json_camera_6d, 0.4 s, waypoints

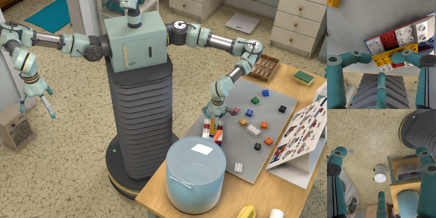R -511 -14 1516, 2 68 73, 96 -21 18, 142, tips 0 -82 147, 71 41 147, -71 41 147. L 257 55 1810, 2 61 79, -3 79 -61, 44, tips 0 30 132, 26 -15 132, -27 -15 133. Base. Camera 1426, -1 -69 -73
{"right": {"position": [-0.511, -0.014, 1.516], "rotation": [-0.275, -0.698, 0.661, 0.961, -0.211, 0.177], "gripper": 0.142, "thumb": [0.000, -0.082, 0.147], "index": [0.071, 0.041, 0.147], "middle": [-0.071, 0.041, 0.147]}, "left": {"position": [0.257, 0.055, 1.810], "rotation": [0.999, 0.014, -0.036, -0.033, 0.792, -0.609], "gripper": 0.044, "thumb": [0.000, 0.030, 0.132], "index": [0.026, -0.015, 0.132], "middle": [-0.027, -0.015, 0.133]}, "base": [0.000, 0.000, 0.000]}

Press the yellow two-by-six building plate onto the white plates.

{"right": {"position": [-0.511, -0.013, 1.515], "rotation": [-0.275, -0.698, 0.661, 0.961, -0.211, 0.177], "gripper": 0.142, "thumb": [0.000, -0.082, 0.147], "index": [0.071, 0.041, 0.147], "middle": [-0.071, 0.041, 0.147]}, "left": {"position": [0.257, 0.073, 1.827], "rotation": [0.999, 0.017, -0.031, -0.033, 0.793, -0.608], "gripper": 0.044, "thumb": [0.000, 0.030, 0.133], "index": [0.027, -0.014, 0.132], "middle": [-0.027, -0.015, 0.133]}, "base": [0.000, 0.000, 0.000]}
